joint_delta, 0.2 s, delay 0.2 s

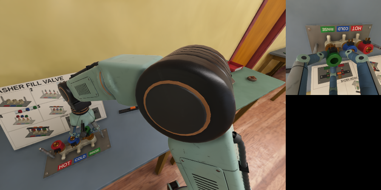R joints -39 18 94 3 52 -29, 393 357 1053, 4 21 -98, 41 89 21, 37, tips 0 -26 145, 23 13 146, -24 13 146. Torso joints 260. Base. Camera 52 182 1516, 70 -25 -67, -33 -94 0

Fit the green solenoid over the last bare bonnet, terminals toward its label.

R503516524503460493485t500510496i483493493m517493493
